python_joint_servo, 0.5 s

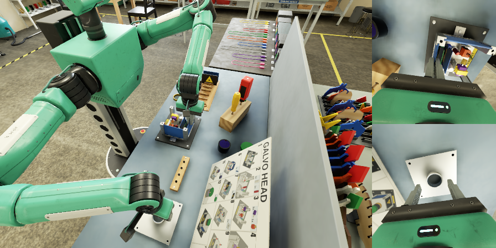R joints 102 77 -107 105 -89 84 -62, 516 -484 48, 0 1 -100, -100 0 0, 70. L joints 113 3 -112 96 -68 68 -6, 498 -92 83, 0 0 -100, -100 0 0, 3. Torso joints 569. Base. Camera 669 -586 666, -24 61 -75, 94 33 -3
right.servo_j([1.778, 1.347, -1.864, 1.836, -1.549, 1.465, -1.086])
right.gripper.move(0.070)
left.servo_j([1.964, 0.052, -1.962, 1.682, -1.195, 1.187, -0.098])
left.gripper.move(0.003)
torso.move(0.569)
base.move(0.000, 0.000, 0.000)

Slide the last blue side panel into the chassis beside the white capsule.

left.servo_j([1.970, 0.055, -1.954, 1.680, -1.187, 1.198, -0.101])
left.gripper.move(0.010)
